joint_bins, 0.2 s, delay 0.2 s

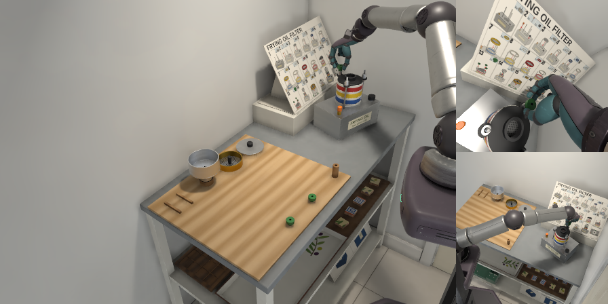R joints 72 64 23 43 2 46 -42, 452 -617 1112, -2 0 -100, 90 -43 -2, 24, tips 15 27 124, 24 65 125, 6 65 126, -10 40 66, -22 39 59. Torso joints 835. Base. Camera 198 854 1769, 39 -71 -59, -90 -42 -8

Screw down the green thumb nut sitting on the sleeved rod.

129 127 129 130 129 127 127 40 128 135 127 128 128 127 128 123 127 128 128 128 129 128 127 128 128 128 128
